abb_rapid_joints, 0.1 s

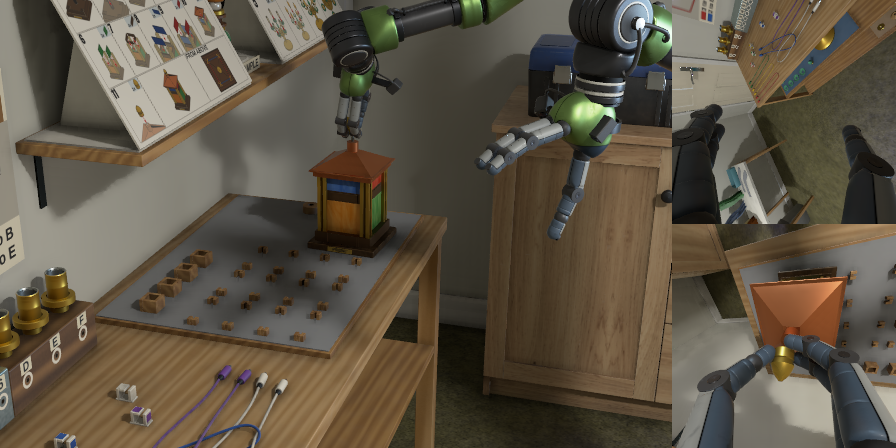R joints -9 36 41 -51 -102 -54, 634 -264 243, 4 -31 -95, 40 88 -27, 13, tips 0 -18 145, 12 9 145, -12 16 147. L joints 29 -7 121 1 -109 -5, 462 419 354, 64 29 -71, -65 -29 -71, 126, tips 0 75 145, 12 -74 147, -12 -74 147. Torso joints 831. Base. Camera 735 1594 790, -3 -93 -37, -100 4 0
T_ROB_R: MoveAbsJ [-8.8,36.0,40.8,-50.8,-102.0,-53.7], vmax, fine, tool0;
T_ROB_R: g_MoveTo 13.2;
T_ROB_R: Set_thumb [0.0,-17.9,144.9];
T_ROB_R: Set_index [11.5,8.7,145.1];
T_ROB_R: Set_middle [-11.5,16.0,146.7];
T_ROB_L: MoveAbsJ [28.9,-7.0,121.4,0.6,-109.4,-4.7], vmax, fine, tool0;
T_ROB_L: g_MoveTo 126.1;
T_ROB_L: Set_thumb [0.0,75.2,145.4];
T_ROB_L: Set_index [11.5,-74.1,146.5];
T_ROB_L: Set_middle [-11.5,-74.1,146.5];
Set_torso [831.1];
Set_base [0.0,0.0,0.0];

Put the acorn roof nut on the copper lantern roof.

T_ROB_R: MoveAbsJ [-8.6,23.7,62.2,-53.7,-93.1,-65.8], vmax, fine, tool0;
T_ROB_R: g_MoveTo 0.0;
T_ROB_R: Set_thumb [0.0,-13.6,143.6];
T_ROB_R: Set_index [11.5,8.5,145.1];
T_ROB_R: Set_middle [-11.5,9.7,144.3];
T_ROB_L: MoveAbsJ [29.0,-7.0,121.4,0.6,-109.4,-4.7], vmax, fine, tool0;
Set_base [-0.2,0.0,0.0];
